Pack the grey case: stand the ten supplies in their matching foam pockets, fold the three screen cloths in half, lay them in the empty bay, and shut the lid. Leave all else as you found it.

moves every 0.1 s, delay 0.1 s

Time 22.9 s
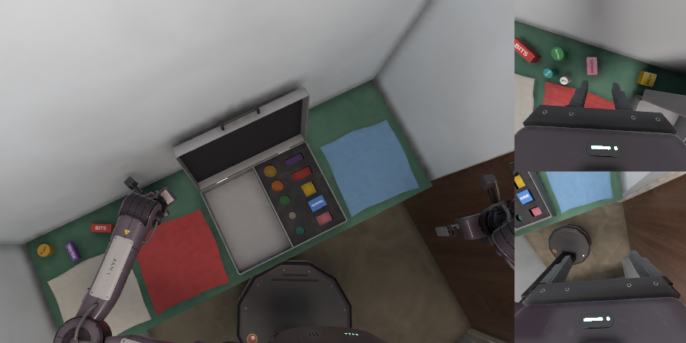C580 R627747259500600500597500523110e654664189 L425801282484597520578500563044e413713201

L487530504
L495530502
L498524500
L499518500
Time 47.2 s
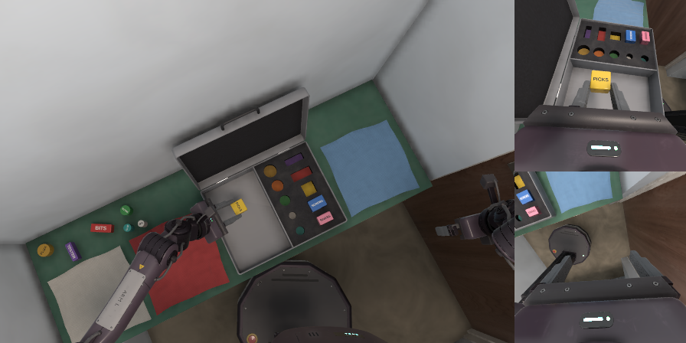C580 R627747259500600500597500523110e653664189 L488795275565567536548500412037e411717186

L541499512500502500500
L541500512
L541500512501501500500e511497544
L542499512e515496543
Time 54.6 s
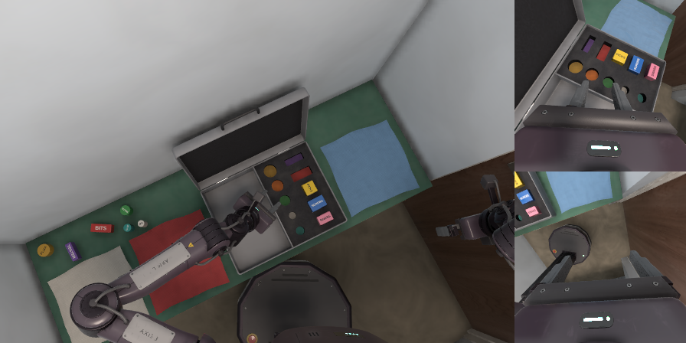C580 R627747259500600500597500523110e654664189 L510796282547575546574494433043e417715213

L465498489495484503500
L465498489495485503500
L465498488495485503500
L466498488495485503500
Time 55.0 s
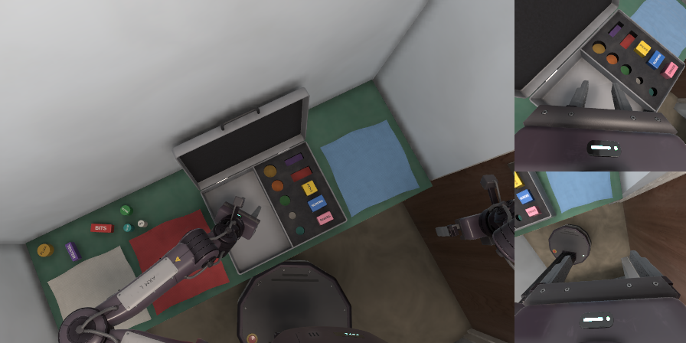C580 R627747259500600500597500523110e654664189 L495796277532581549588493453043e413715202

L466498488495485503500
L466497489495484503500
L465498488495484503500
L465498488495485503500
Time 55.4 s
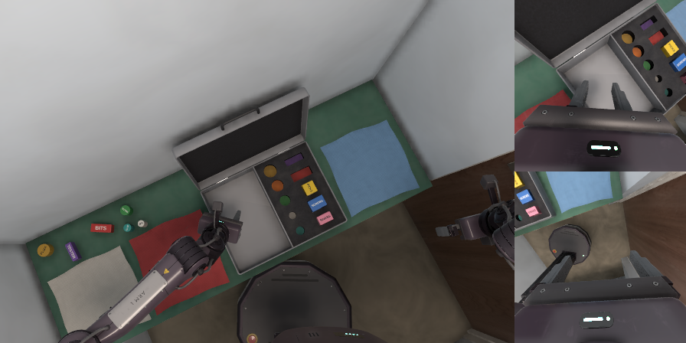C580 R627747259500600500597500523110e654664189 L479795272517586549597494476043e412716192

L465498488495485503500
L465498489495485503500
L466499490496484503500
L467500492497484502500
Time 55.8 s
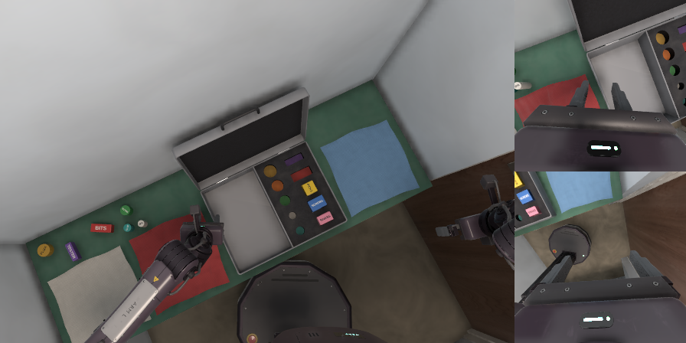C580 R627747259500600500597500523110e654664189 L464794268502590544600497500043e411717184

L468501494497484500500e501505491
L468501496498484499500
L469502497499484499500
L469503497498484499500
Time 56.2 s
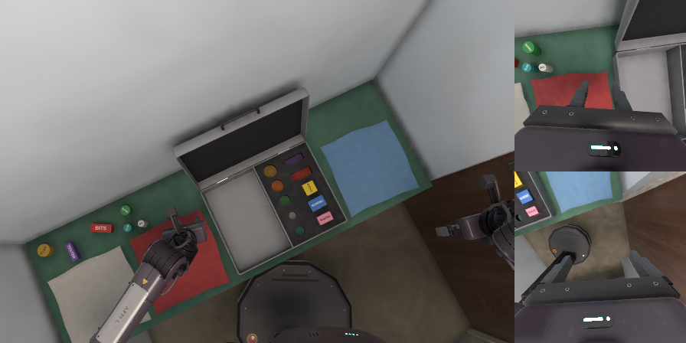C580 R627747259500600500597500523110e654664189 L449795266491591540597498525043e411718179

L469502498498484498500
L468502498499483498500
L468503497499483499500
L469503497498484499500
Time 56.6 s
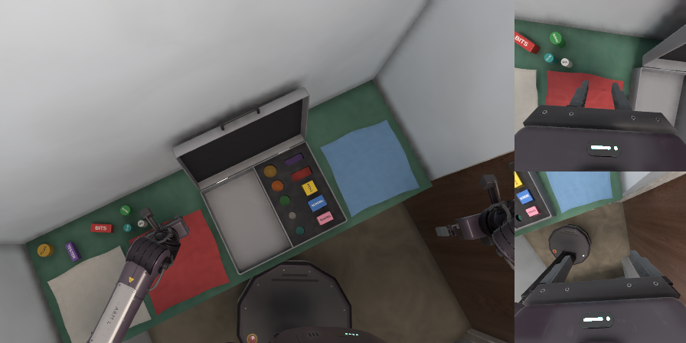C580 R627747259500600500597500523110e654664189 L435796265485593534588497548043e412719177

L469502498498484499500
L469502498499484499500
L469502497499484499500
L469502497499484499500
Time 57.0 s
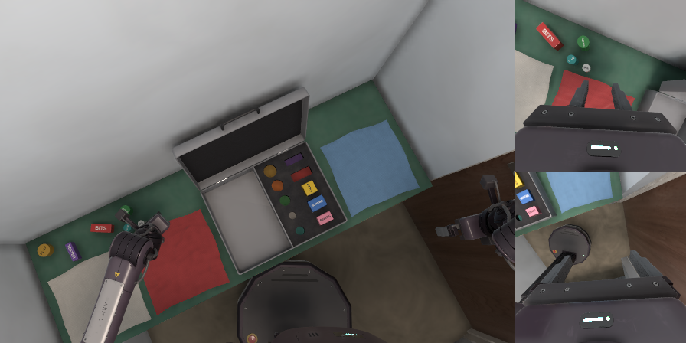C580 R627747259500600500597500523110e654664189 L421798265479594527573496569043e411718177

L470502497499484499500
L470502497498484499500
L470502498498484499500
L470502498499484499500
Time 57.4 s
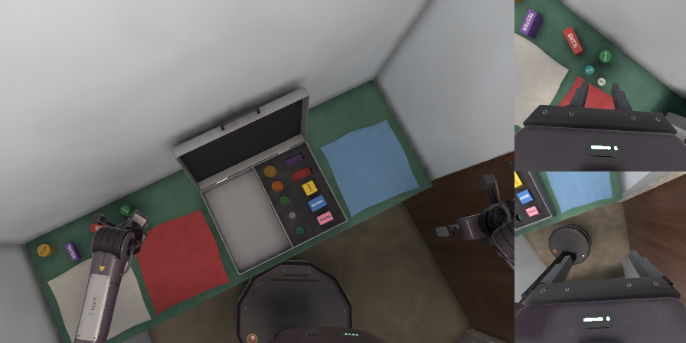C580 R627747259500600500597500523110e654664189 L407799264475595519553497584043e411717179

L470502497499484499500
L470502497499484498500
L471503497499483498500
L473504497498483499500
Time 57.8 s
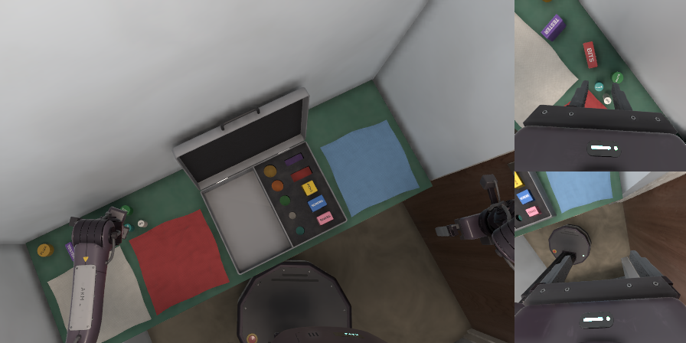C580 R627747259500600500597500523110e654664189 L393800263474596511531498595043e411717184

L475507497498485499500
L478515498499489499500
L481524498500492500500
L488529498
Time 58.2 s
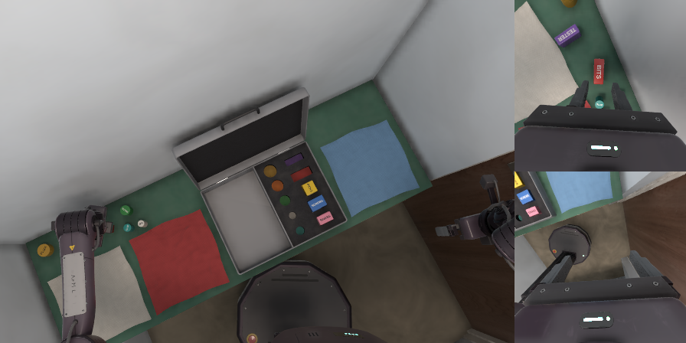C580 R626747259500600500597500523110e654664189 L381805263475597502509500600043e412716192

L495529499
Re499499501 L498524499e503500515
L499517499e503500513
L500510500e502502508
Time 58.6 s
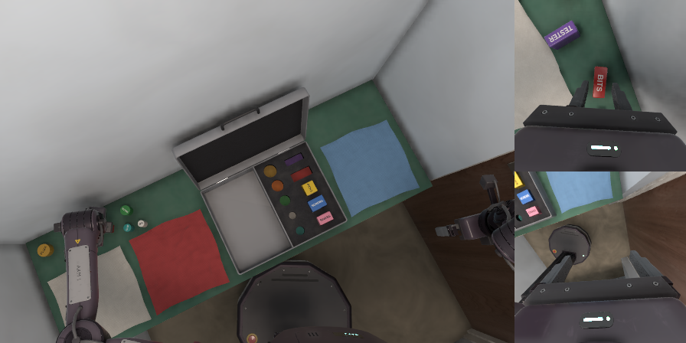C580 R626747259500600500597500523110e654664189 L377818262474597501505500600043e413717198

L500508498500500500500e502505506
L500505499e501503505
L501504499
hold
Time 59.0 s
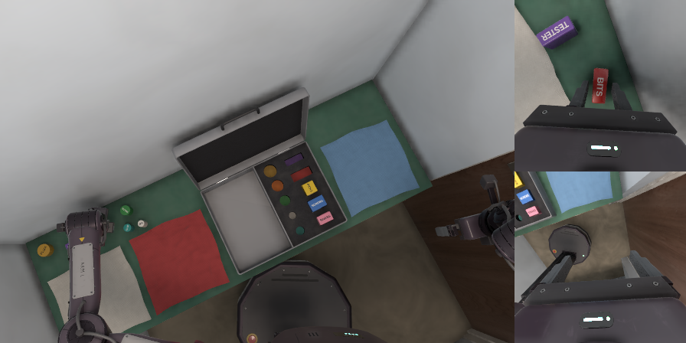C580 R626747259500600500597500523110e653664189 L377822262474597501505500600043e413718200

L501500499
hold
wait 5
L502498499
hold
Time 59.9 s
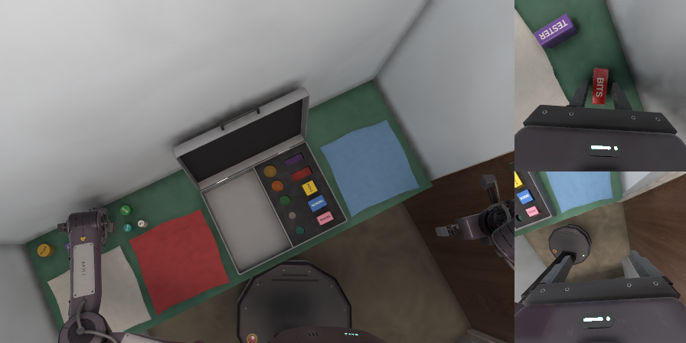C580 R626747259500600500597500523110e653664189 L377823262474597502505500600043e413718200

hold
hold
L501499499500500500497
hold
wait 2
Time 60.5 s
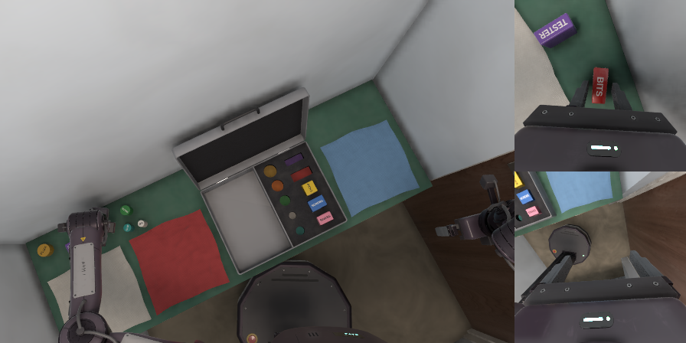C580 R626747259500600500597500523110e653664189 L377823262474597501505500600040e413718200

L501499499500500500497
hold
L501499499500500500497
hold
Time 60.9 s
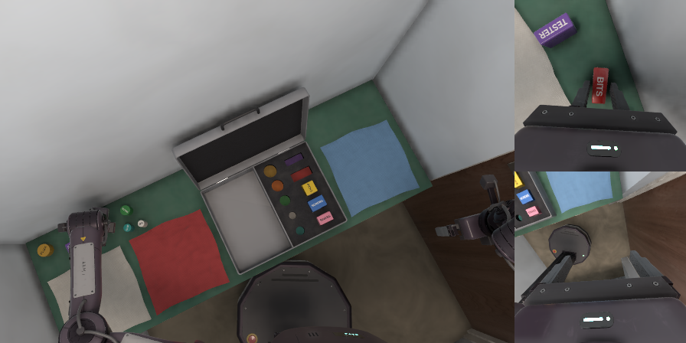C580 R626747259500600500597500523110e653664189 L377823262475597501505500600034e413718200

L500498499500500500497
hold
L501499499500500501497
hold
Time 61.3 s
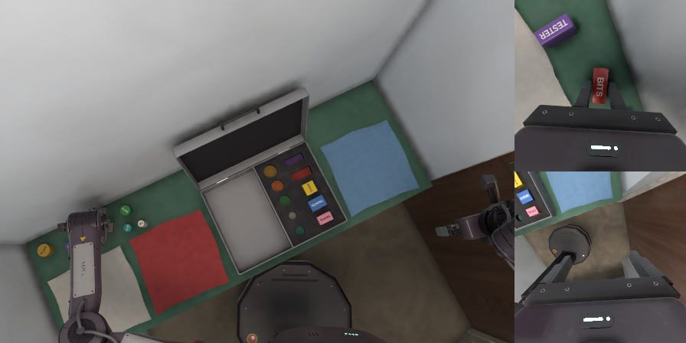C580 R626747259500600500597500523110e653664189 L377823262475597501505500600028e413718200

L501499499500500500497
hold
L501498499500500500497
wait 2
L501499499
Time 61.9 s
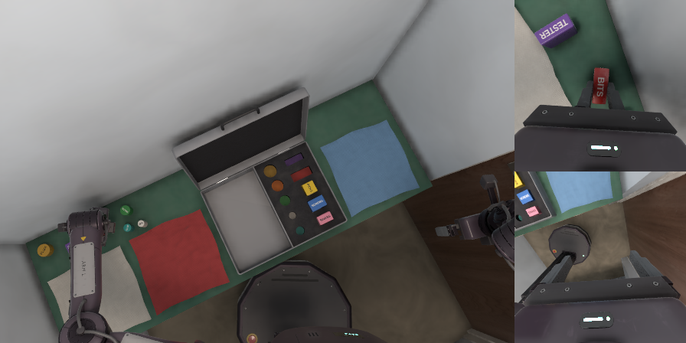C580 R626747259500600500597500523110e653664189 L377823262474597501505500600025e413718200

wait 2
L502488499
L504477499
L508466499
L512461499500501500500
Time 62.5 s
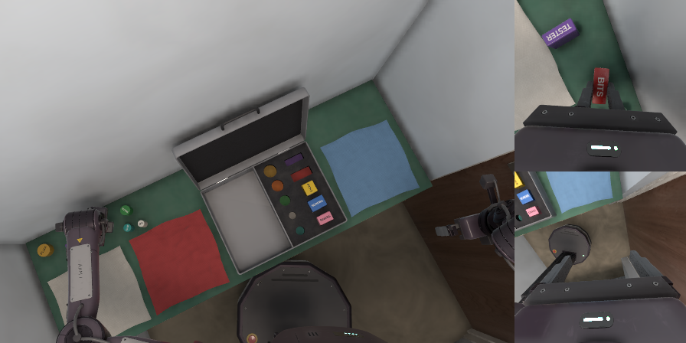C580 R626747259500600500597500523110e653664189 L378817262474597501505500600025e413717198

L517466501500505500500
L522476502500510500500
L526485502500514500500
L530491502500515500500
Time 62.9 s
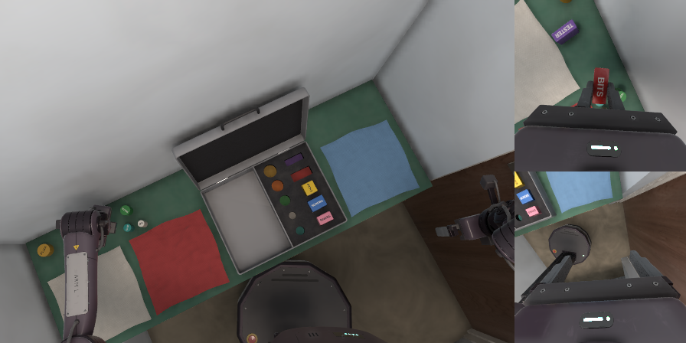C580 R627747259500600500597500523110e653664189 L386804263475597504516500599025e412716191

L532494502500516500500
L533495502500517500500
L534495502500516500500
L534495502500516500500
